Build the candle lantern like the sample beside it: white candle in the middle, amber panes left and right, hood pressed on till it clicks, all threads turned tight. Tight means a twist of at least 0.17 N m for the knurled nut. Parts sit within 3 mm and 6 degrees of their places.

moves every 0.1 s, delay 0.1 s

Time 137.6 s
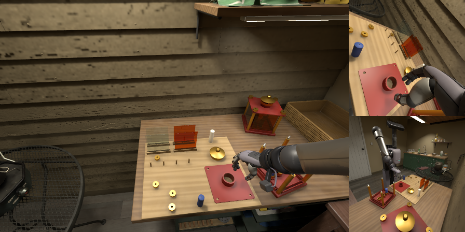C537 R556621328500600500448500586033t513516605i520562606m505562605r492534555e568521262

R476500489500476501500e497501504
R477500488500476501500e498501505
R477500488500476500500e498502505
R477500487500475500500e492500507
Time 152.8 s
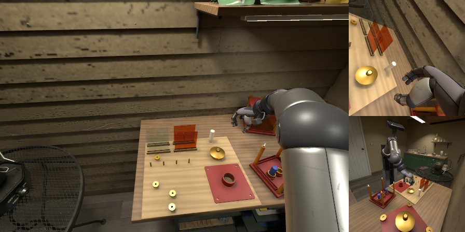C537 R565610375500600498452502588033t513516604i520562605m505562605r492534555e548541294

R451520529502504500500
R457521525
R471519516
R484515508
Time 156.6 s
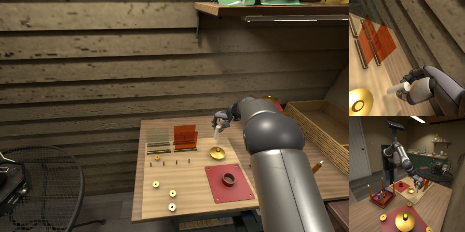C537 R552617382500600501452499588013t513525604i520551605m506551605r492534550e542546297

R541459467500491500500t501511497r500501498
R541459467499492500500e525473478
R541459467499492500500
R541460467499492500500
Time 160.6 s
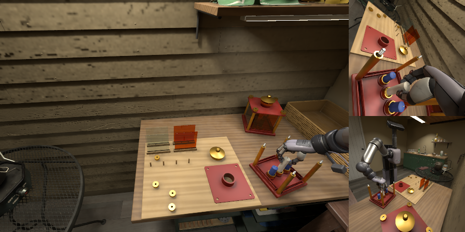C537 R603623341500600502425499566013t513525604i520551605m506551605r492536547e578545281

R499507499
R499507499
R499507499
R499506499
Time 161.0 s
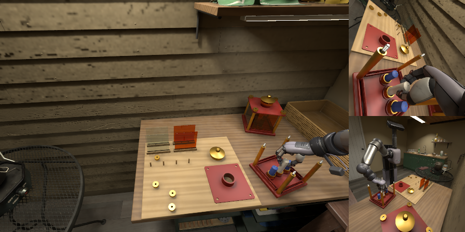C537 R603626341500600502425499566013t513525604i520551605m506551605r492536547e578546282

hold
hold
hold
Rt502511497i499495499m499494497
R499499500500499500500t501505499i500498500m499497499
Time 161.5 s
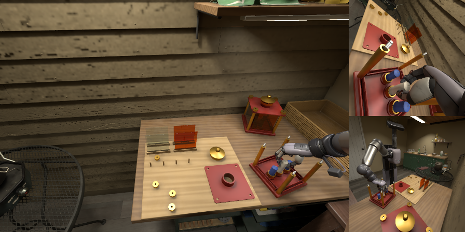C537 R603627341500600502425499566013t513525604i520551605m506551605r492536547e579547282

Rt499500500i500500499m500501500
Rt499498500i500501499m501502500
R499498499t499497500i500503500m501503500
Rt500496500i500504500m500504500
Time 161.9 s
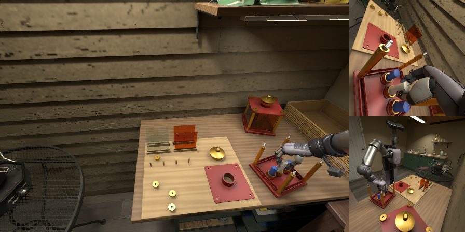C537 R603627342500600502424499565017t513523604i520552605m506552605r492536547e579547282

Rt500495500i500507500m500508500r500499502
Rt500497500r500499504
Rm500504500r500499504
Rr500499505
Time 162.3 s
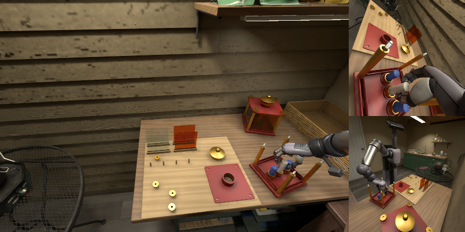C537 R603627341500600502424499565027t513519604i520558605m506559605r492535549e579547282

Rr500499504
R499496499r500499504
R499490499
R499478499
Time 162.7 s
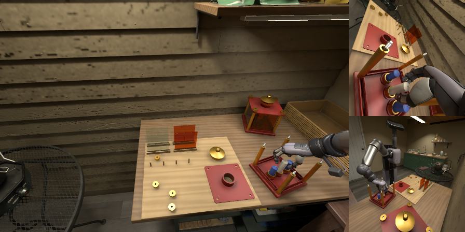C537 R603626341500600502424499565029t513518604i520560605m506560605r492534555e578546282

R499464500
R499453500
R499447500500501499500e492478489
R499451499
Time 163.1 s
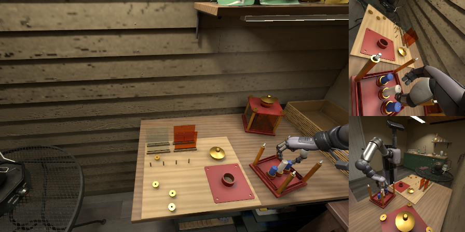C537 R603617341500600502424499565029t513518604i520560605m506560605r492533556e576542281

R499462499
R499476499500500500500
hold
hold
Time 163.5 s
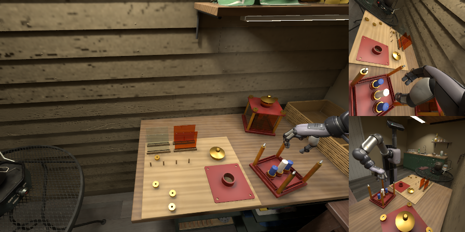C537 R604603341501600502424499565029t513518604i520560605m506560605r492533556e574536278

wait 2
Rt500499500i499502501
Rt500493501i499509502m499505501r500499504
Rt500483502i499518502m499514502r499501521
Rt500476500i498522500m498523501r498523542
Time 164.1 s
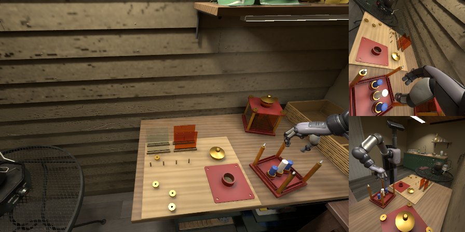C537 R603602341500600502424499565033t513517605i520563606m506561606r492533556e574536278

Rt500478497i498520497m498524499r497547542
Rr499554524
Rt500493498r500533506
Rr500516498
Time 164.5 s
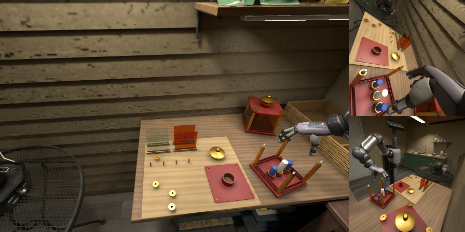C537 R603603341500600502424499565081t513491603i518588604m503588606r489580604e574536278

Rr500507499
Rr500505499
R498498501
R494498507501501500500
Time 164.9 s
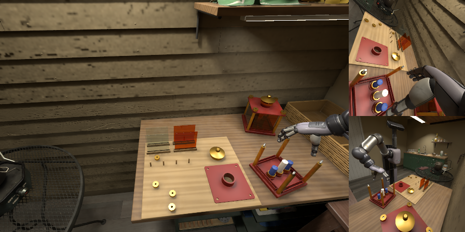C537 R603603341500600502424499565081t513489603i518589604m503589606r490589602e574536278

R487497516503502500500e498500502
R479495526504503500500e496500503
R469492536506504500500e494499504
R459488545508505501500e491499506
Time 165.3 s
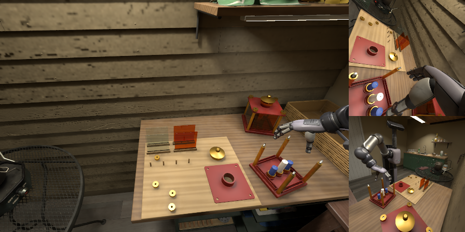C537 R599602347500600505426497567081t513489603i518589604m503589606r490590602e573536279

R448485552510507503500e488498508
R437479558511508505500e487499509
R426473561513509508500e485498509
R414465562514510511500e483498509
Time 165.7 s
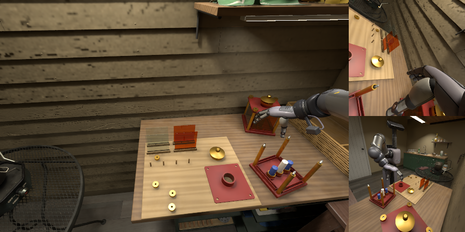C537 R585598363498599514431489571081t513489603i518589604m503589606r490590602e569536281

R403457560515511515500e481498509
R393448555516512519500e479498509
R383438549517513522500e475496508
R376432541519513523500e468493508
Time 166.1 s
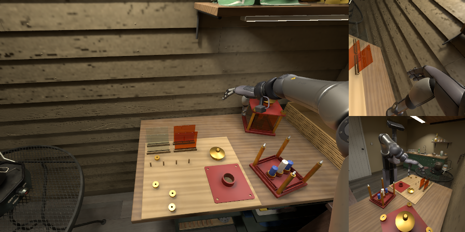C537 R554585385487594530443468575081t513489603i518589604m503589606r490590602e563535284

R375436530520514519500e459491507
R383451518518516512500
R396472507514518505500
R412494501508519501500e455503508
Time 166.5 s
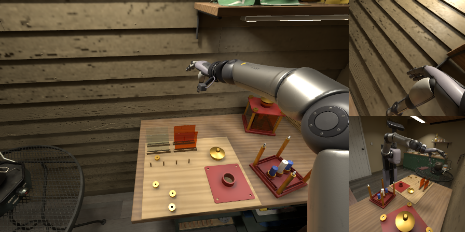C537 R510562398475580555467439573081t513489603i518589604m503589606r490590602e545532287

R431516499501520499500e465514514
R450537498492520498500e476526521
R468553496483518497500e484535525
R479563490475515496500e489539524
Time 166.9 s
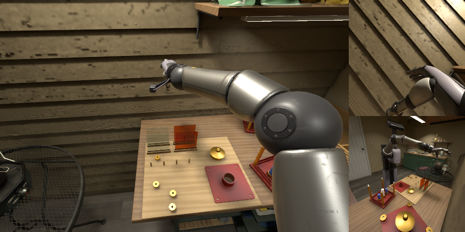C537 R489566399487578561482438576081t513489603i518589604m503589606r490590602e537535291

R486565482470511495500e492538521
R489562475468507495500e494535517
R490556471469503496500e495531514
R491547470472500497500e496527511
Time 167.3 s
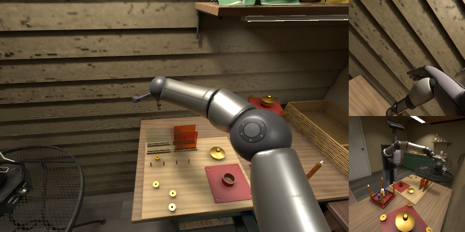C537 R483588394498594534493466594081t513489603i518589604m503589606r490590602e533548298

R492537473476498498500e497522508
R494525478482497499500e498516506
R496515485488498500500
hold
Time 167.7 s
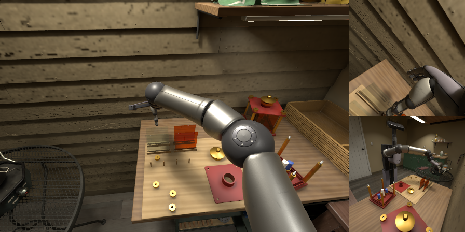C537 R480602384500600505491495599081t513489603i518589604m503589606r490590602e532556301

hold
hold
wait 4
R500499498
hold
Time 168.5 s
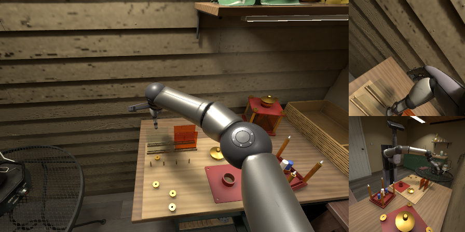C537 R480604382500600500491500600081t513489603i518589604m503589606r490590602e532557302

hold
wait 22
Rt500512501i500489501m500493499r500492500
R500500499t500517501i500484501m500488499r500488500
R500501499i500486501m500488500r500488500
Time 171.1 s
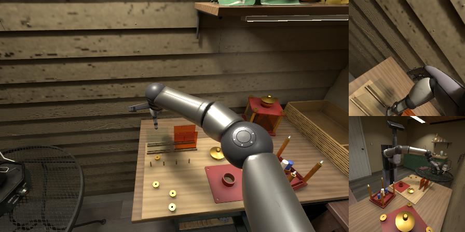C537 R480604382500600500491500600081t513492604i518586605m503588605r490588602e533557302

R500502499t500512500i500488500m500487500r500488500
R500502499t500513500i500488500m500488500r500488500
R499503499t500513500i500489500m500488500r500488500
R499503499t500512500i500488500m500488500r500488500
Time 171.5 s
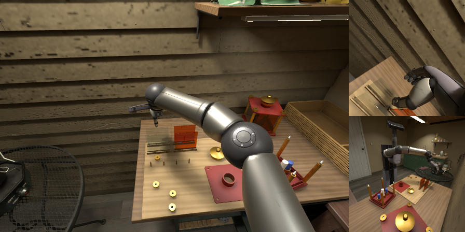C537 R480605382500600500491500600043t513512604i518566605m503569605r490570602e533557302

R499504499t500510500i500492500m500488500r500488500
R500504499t500502500i500494500m500490500r500492500
R500505499t500503500i500496500m500495500r500495500
R500505499t500501500m500501500r500497500
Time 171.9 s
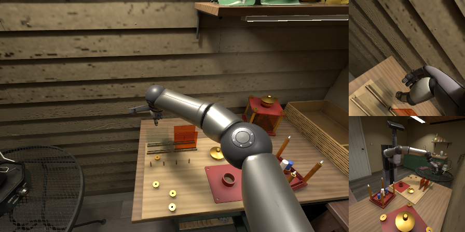C537 R480607382500600500491500600022t513522605i518556606m503557605r490558602e533558302

R500505499t500506499i500496499m500500499
R499505499t500501500i500499500m500499500
R499505499t500504499i500497499m500497500
R499505499t500499500i500501500
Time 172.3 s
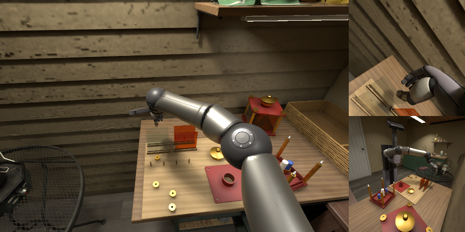C537 R480609382500600500491500600017t513525604i518553605m503555605r490555602e533558302

R500504499m500499500
R500504499
R500503499
R500503498i500501500
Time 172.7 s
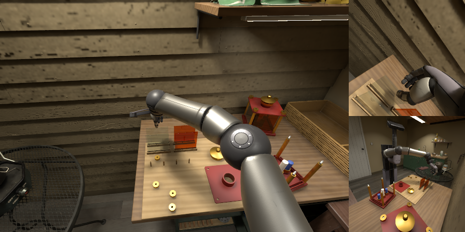C537 R480610382500600500491500600017t513525604i518553605m503554605r490555602e533559302

R499503498
hold
hold
R500500499
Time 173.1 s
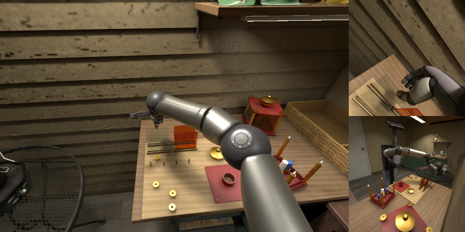C537 R480612382500600500491500600017t513524604i518554605m503554605r490555602e533559302

hold
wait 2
R499504499
R499510499500499499500
R499515498
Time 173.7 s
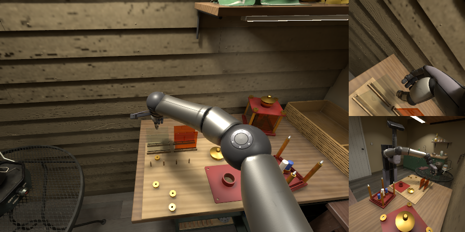C537 R480613382500600500491500600017t513524604i518554605m503554605r490555602e533560303

R500515498t500503500i500497500m500496500r500496500
R500511498t500504500i500496500r500495500
R500506499i500496500m500495500r500495500
R499503499t500503500i500496500m500495500r500495500
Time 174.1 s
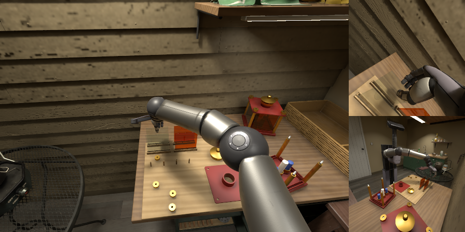C537 R480617382501600500490500599011t513527604i518551605m503551605r490551602e533561303

R499501499t500503500i500496500m500495500r500495500
Rt500503500i500496500m500495500r500495500
Rt500503500i500495500m500495500r500494500
Rt500504500i500495500
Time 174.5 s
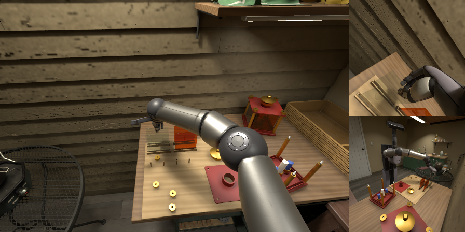C537 R480618382501600500490500599004t513530604i518547605m503545605r490545602e533561303

Rt500501500i500497500m500499500r500496500
Rt500505498i500499499m500499499r500498499
Ri500500499
Rt500507498i500498499m500497499
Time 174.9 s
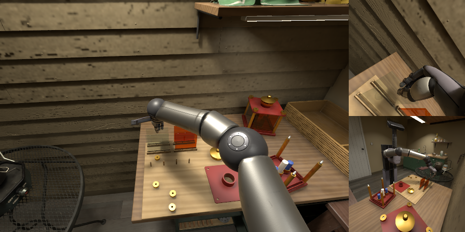C537 R480618382501600500490500599002t513529605i518544605m503544606r489543603e533561303

hold
R500496499
R500490499
R500478499
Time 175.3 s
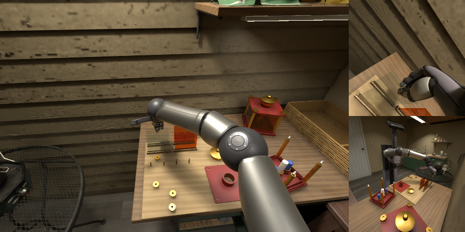C537 R480618382501600500490500599001t513530604i518544605m503543606r489543603e533561303

R499463499e501489497
R499448499
R500439499
R505435497
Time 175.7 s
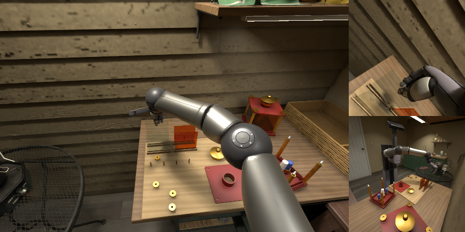C537 R480603382501600500490500599000t513531604i518544605m503543606r490542602e532556301

R514436494499499500500
R529446489500497500500e529476491
R545462484500496500500
R557478480500495500500
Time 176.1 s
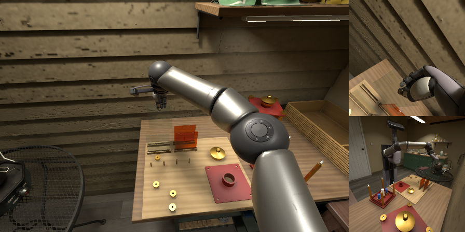C537 R488584379501600500488500599000t513531604i518544605m503543606r490542602e540548298

R563488478500495500500
R564493477500495500500
R564494477500495500500e564500476
R564494477500495500500e561505474
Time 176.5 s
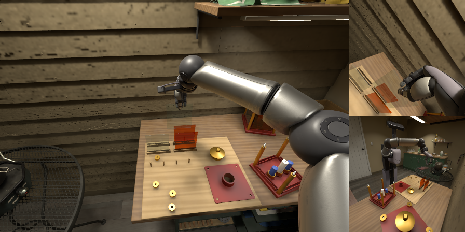C537 R509581372500600500482500598000t513531604i518544605m503543606r490542602e562544291

R564494477500495500500e557509472
R564495477500495500500e552511470
R563495477500494500500
R563495478500494500500
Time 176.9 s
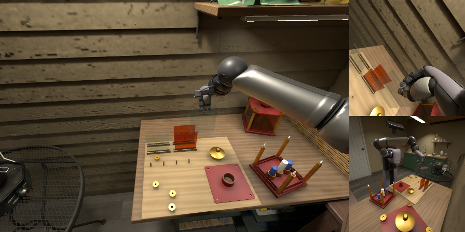C537 R528580365500600501477499597000t513531604i518544605m503543606r490542602e576546284

R563495478499495500500
R564495478499495500500
R564495478500495500500
R564495478500495500500e528521469
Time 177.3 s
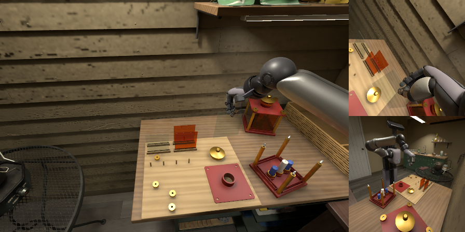C537 R553578357500600501470499595000t513531604i518545605m503543606r490542602e593553270

R563495478500495499500e524522472
R563496478500495499500
R564497478500495499500
R564499478500495500500
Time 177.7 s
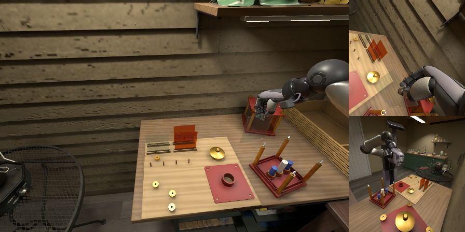C537 R572578351500600501465499594000t513531604i518545605m503543606r490542602e599558262

R564502478500495500500
R561505479500495500500
R557506480500495500500
R546506484500496500500
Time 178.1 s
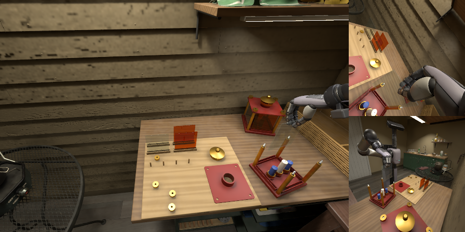C537 R596579342499600502459498591000t513531604i518545605m503543606r490542602e603565254

R531506489
R517505494500498499500
R506504497
hold
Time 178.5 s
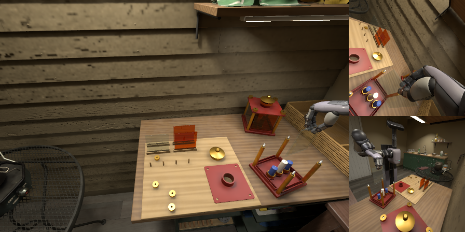C537 R604581340500600502456498590000t513531604i518545605m503543606r490542602e604566252

R499501499
hold
hold
hold
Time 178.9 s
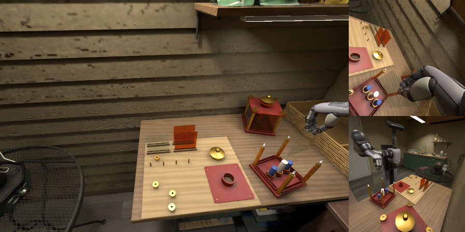C537 R604582339500600502456498590000t513531604i518545605m503543606r490542602e604567252

hold
hold
R498499500
hold
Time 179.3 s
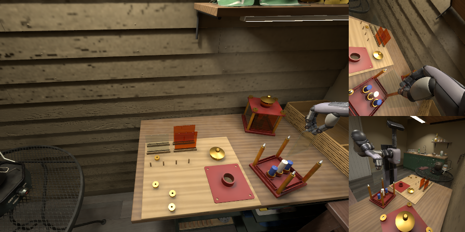C537 R604582339500600502456498590000t513531604i518545605m503543606r490542602e604567252

hold
R496503504
R494508509
R490518517501500499500
R487528524
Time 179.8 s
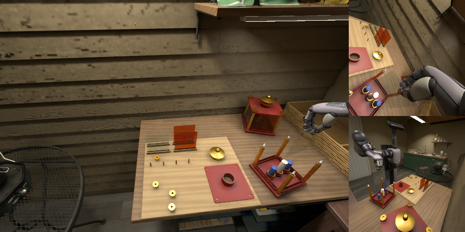C537 R603583341500600502456498590000t513531604i518545605m503543606r490542602e604566253

R487537524501500498500
R489543520501500499500
R493545512
R496544505
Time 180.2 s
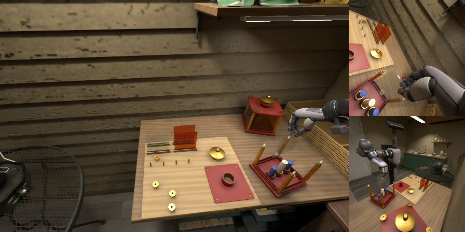C537 R600594348502600502456498590000t513531604i518545605m503543606r490542602e603567256

R498535501
R499524500
R498513500
R498506499
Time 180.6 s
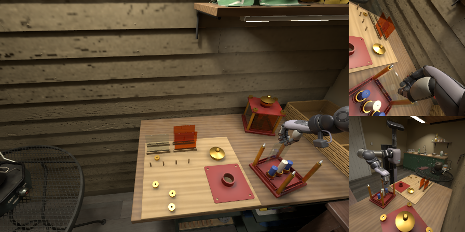C537 R599607350501600503456498590000t513531604i518545605m503543606r490542602e603570255

R499502499
hold
hold
hold
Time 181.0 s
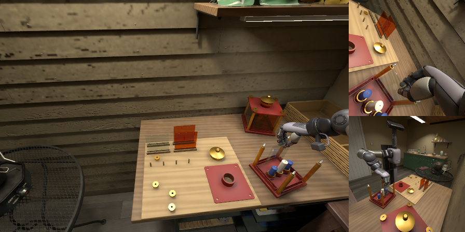C537 R599609350501600503456498590000t513531604i518545605m503543606r490542602e604570255

hold
R498499501
R498499503
R497499505501500499500
R497500506
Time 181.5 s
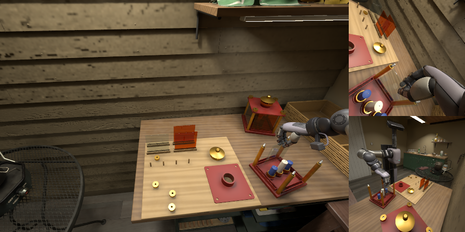C537 R599609351501600503456498590000t513531604i518545605m503543606r490542602e603570256

R496500506
R496500507
R497500507
R497500507
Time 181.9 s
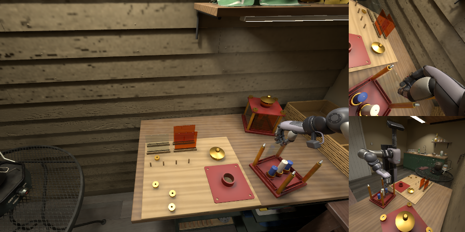C537 R598609353502600504456497590000t513531604i518545605m503543606r490542602e603569258

R497500506501500499500
R497500506e498501505
R497501506e498503506
R497501506
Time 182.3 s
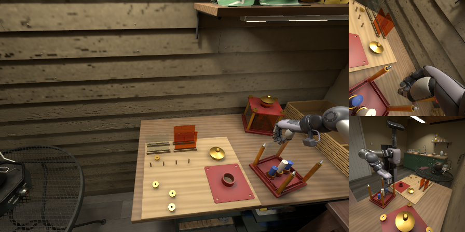C537 R598609355503600505456497590000t513531604i518545605m503543606r490542602e602569259

R497503505
R498504503
R498505501
R499506500
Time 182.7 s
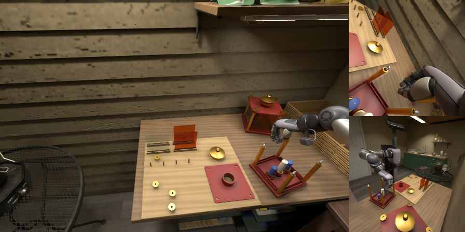C537 R597611357503600505456497590000t513531604i518545605m503543606r490542602e601569261

R499506499
R499506499
R499505499500500501500
R500505500499500501500
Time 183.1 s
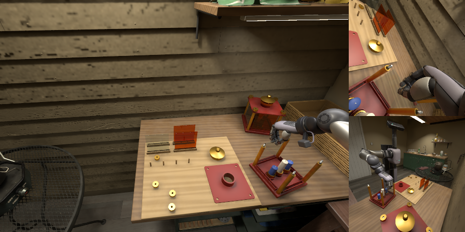C537 R597613357503600505456497590000t513531604i518545605m503543606r490542602e601570261

R501504500499500502500
R501504500499500502500
R501504500
R500504500
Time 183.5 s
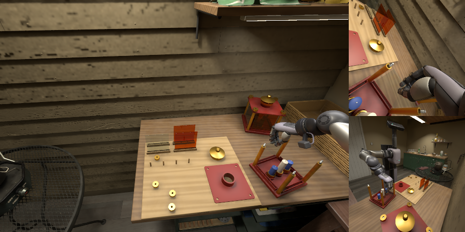C537 R598615357501600504456497590000t513531604i518545605m503543606r490542602e601570262

R500503500
hold
hold
hold
